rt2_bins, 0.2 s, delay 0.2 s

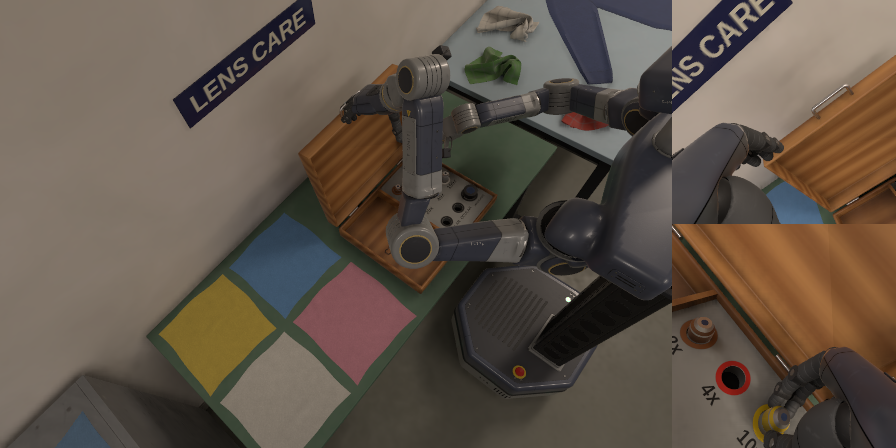R 554 -3 56, -3 2 -100, 94 35 -3, 17, tips 15 30 125, 25 62 126, 6 61 125, -10 43 56, -22 42 51. L 519 244 486, 0 0 -100, -100 0 0, 96, tips 15 12 123, 21 -106 124, 4 -106 125, -13 -107 122, -28 -104 102. Base. Camera 104 732 1224, 39 -29 -87, -75 -66 -11

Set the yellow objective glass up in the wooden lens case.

0 128 128 127 128 128 128 189 128 125 128 128 130 128 128 131 128 128 128 128 128 128 128 128 128 128 128 128 128 0 128 128 128 128 128 128 128 128 128 128 128 128 128 128 128 128 128 128
